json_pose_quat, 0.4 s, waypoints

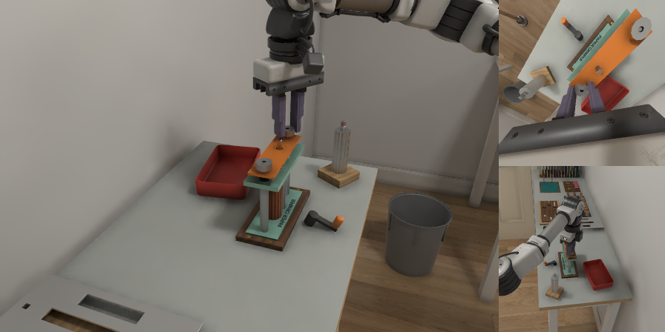R 741 120 150, 0 0 -100, 46 89 0, 23. Base. Camera 448 726 451, 46 -74 -49, -86 -51 -2
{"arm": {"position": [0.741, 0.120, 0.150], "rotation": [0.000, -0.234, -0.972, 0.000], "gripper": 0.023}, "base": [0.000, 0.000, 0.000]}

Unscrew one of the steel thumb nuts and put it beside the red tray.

{"arm": {"position": [0.741, 0.120, 0.151], "rotation": [0.000, 0.223, -0.975, 0.000], "gripper": 0.000}}
